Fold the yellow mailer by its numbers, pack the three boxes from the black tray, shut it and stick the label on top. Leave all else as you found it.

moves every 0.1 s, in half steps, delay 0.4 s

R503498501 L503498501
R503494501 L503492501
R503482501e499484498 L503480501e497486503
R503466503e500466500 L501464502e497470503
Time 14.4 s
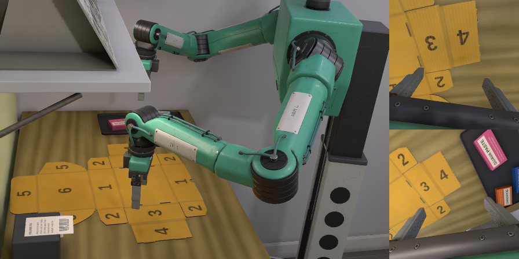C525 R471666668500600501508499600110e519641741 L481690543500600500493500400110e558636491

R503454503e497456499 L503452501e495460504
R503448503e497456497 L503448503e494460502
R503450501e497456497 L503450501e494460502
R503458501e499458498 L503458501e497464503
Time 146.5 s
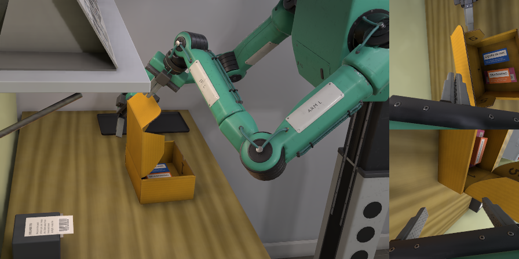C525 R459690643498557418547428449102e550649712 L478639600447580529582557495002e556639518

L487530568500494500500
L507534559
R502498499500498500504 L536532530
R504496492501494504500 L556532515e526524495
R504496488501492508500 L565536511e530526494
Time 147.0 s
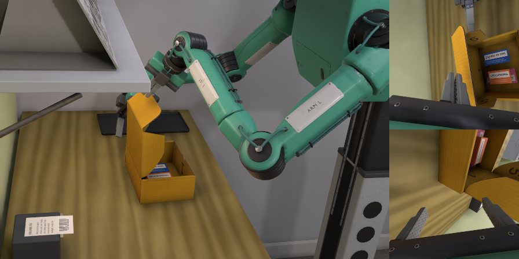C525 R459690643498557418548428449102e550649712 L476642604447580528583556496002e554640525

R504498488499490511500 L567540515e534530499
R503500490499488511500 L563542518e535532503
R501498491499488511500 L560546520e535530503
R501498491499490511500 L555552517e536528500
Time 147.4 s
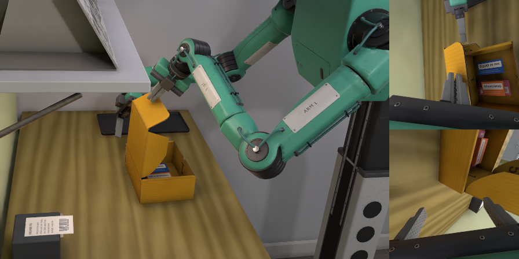C525 R459690642500557418550429450106e549649711 L484649612446580528582557497002e560646526

R501498491499490511500 L549556515e538528500
R503500490501488510500 L547560513e540528499
R502498489501488510500 L542564511e540524499
R502498489499490511500 L537562510e537522498
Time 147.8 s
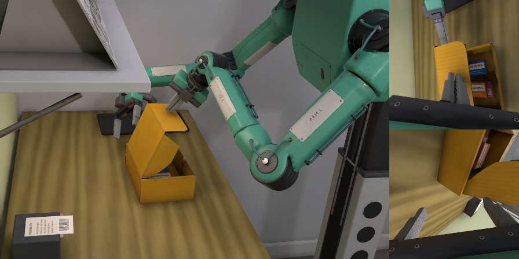C525 R459690640502557418560433456106e547649710 L497659616446580527582557497002e568653526

R502498493500494506500 L523536505
L511512501
R502498499
hold
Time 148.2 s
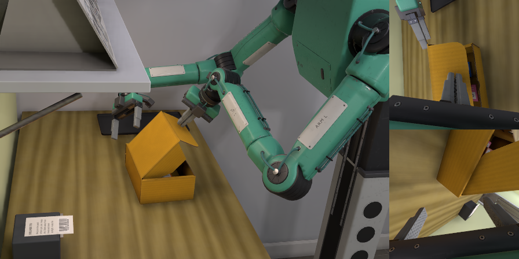C525 R459691638505557418569439461106e546648708 L507673619446580527582556497002e577659525

hold
hold
R503496497
hold
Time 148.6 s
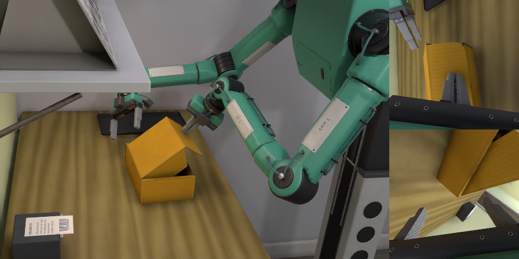C525 R459691638505558418570440462106e546648708 L508677620446580528582556497002e578659525

R503496497
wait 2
R515498463500496500497
R526500428499492498496
R528500414501492497500
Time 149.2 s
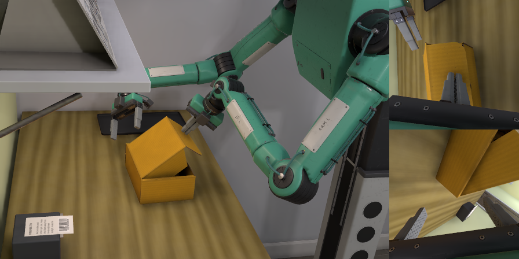C525 R459690638505558418570440462106e546648708 L508676620446580528582556497002e578659525

R528498416501494497500
R531498417501494497500
R530498422499494498500 L502500499
R523496450499498496496 L493506498
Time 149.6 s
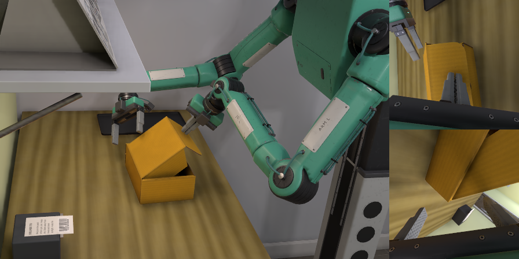C525 R463691625510558419571439465106e545651702 L508676620446580528582556497002e578659525

R514498480501502496492 L484512495
R511500496501504496500 L479514494
R509500501502504493500 L478514493
L475512489
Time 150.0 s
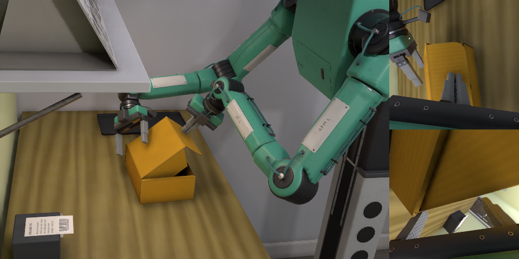C525 R469691610514557419571437468098e544653696 L508677619446580528583556497002e578659525

R506500500500500500494 L478512491
R508502499499494509500 L492524494e497498497
R514502497497488516500 L504538499e508504497
R516504499496486518500 L506546500e515508501
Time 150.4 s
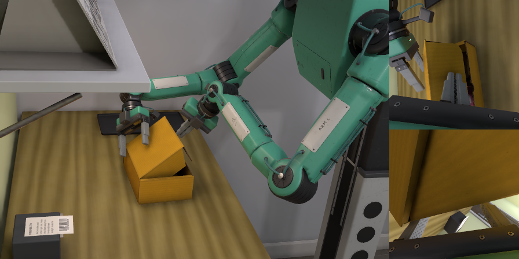C525 R470691610514558419568435465094e545653696 L503680618446580528582556497002e577659525

R516506499496486518496 L506546500e516508503
R516506497496486518500 L504546501e514508504
R515504495497486516500 L504542499e511508502
R513504495499490509500 L502526499e505504502
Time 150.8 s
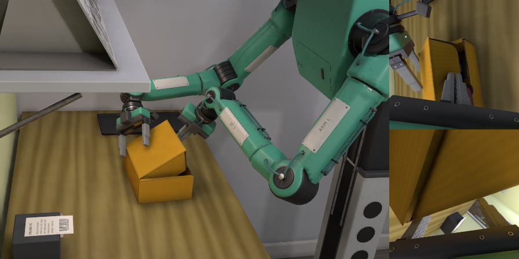C525 R470692610513558419577443472089e546654697 L504686618447580528583556497002e579660524

hold
hold
hold
L518492490
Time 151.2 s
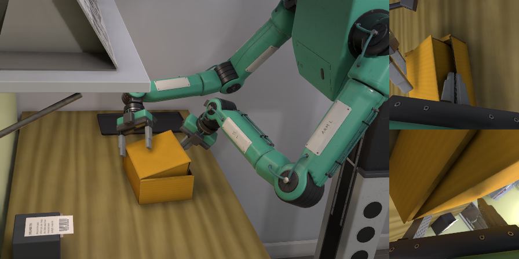C525 R471693610513558419586453480086e547654697 L505694619447580528583556497002e582662525

R511500496499498498504 L538480481
R512502498498494507500 L548474475
R510504499496488518497 L549470470502498499500e521500469
R509508501495484523500 L538470445504488492500e524496458
R509510501497482522497 L526470415507478483500e527494449
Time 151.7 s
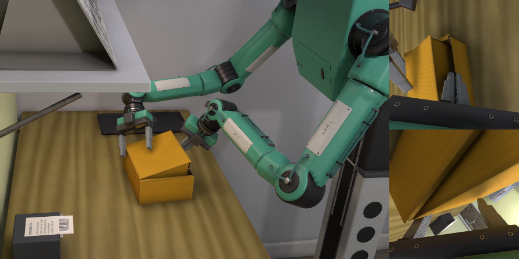C525 R471693610513558419586453481085e547654697 L508693618447580528583556497002e585662522

R506510500498482524500 L522470404510474480500e529492443
R506510500496482525500 L520470398510474480500e540496450
R506510500496484525500 L520470398510474480500e547500458
R504508501498486524500 L519472409510476480500e552508480
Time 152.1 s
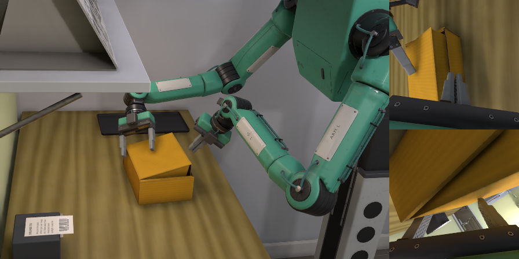C525 R473694610514557419593464490084e548655697 L517687608448581526585553503002e591662513

R503504501499490515500 L513482445506486487500e537508498
R501508504500496506497 L504494482
R501510504
L498500501498498501500
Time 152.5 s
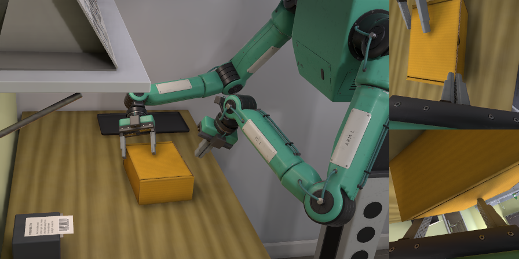C525 R474696610514557419598481503084e548655697 L520680586456587523589538524002e601662504

hold
L501498502500500500500
L501498502
hold
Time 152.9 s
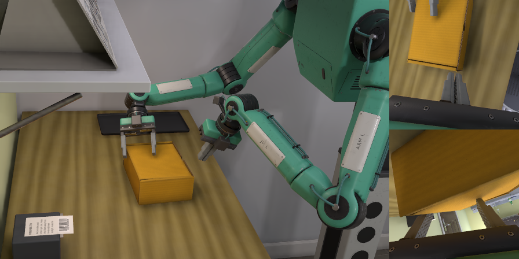C525 R474695610514556418599484506081e548655697 L522679581459588523590534528002e603662505

hold
R501488504 L464492464501506515540
R501466504 L427486428500510530540
R500448500 L415484413499512534540e508464430
R503448508504498505460 L418484416501512534537e506460432
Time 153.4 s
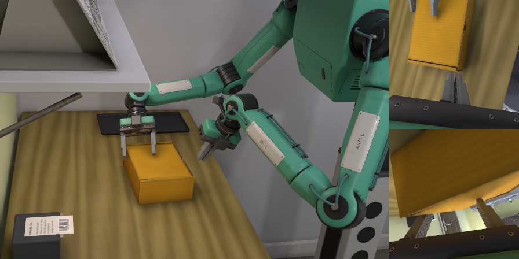C525 R474695610515556418598484506081e548655697 L521679581459588523589534529002e603663505

R505456547510496511460 L418482414502512535500e507462440
R509466588517494519460 L418484416500512536500e508464449
R510470609519494523460 L417494419499512534500e501466455
R510472609521494524472 L418506420499512534500e496468463
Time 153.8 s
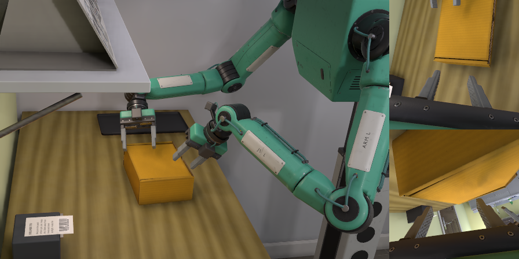C525 R474687611514558420599486506075e548653701 L503676564442576527581554521070e605656491

R509472607521494524500 L417518419502512535500e488468466
R510474598520492523500 L422526421501510534500e474462469
R523488555520492523500 L434524432502508529500e464458470
R538500512521492524500 L444520443500508525500
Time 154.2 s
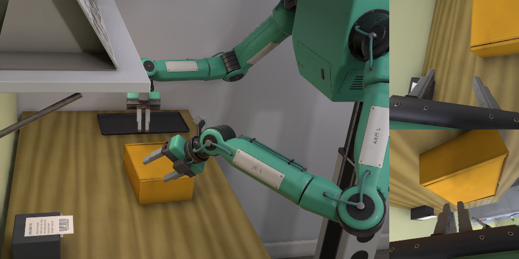C525 R476680632506571430600501510003e552646718 L485675546427559533566574514070e605648481

R543504489521492524500 L452520453501508521500
R538502487518494521500 L459516459500506517500
R532504489515494518500 L465512459499504515500
R528504490512494515500 L472510467500504513500e429428491
